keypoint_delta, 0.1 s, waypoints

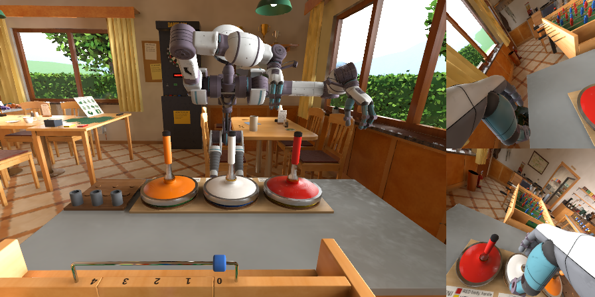R 244 91 1009, 0 100 0, -25 0 -97, 69, tips 21 13 153, 30 103 155, 6 103 155. L 607 171 964, 1 100 0, -35 0 94, 50, tips 22 -23 153, 30 -93 155, 6 -94 154. Base. Camera 505, 0 29 96, 100 -1 0

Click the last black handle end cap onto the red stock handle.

done
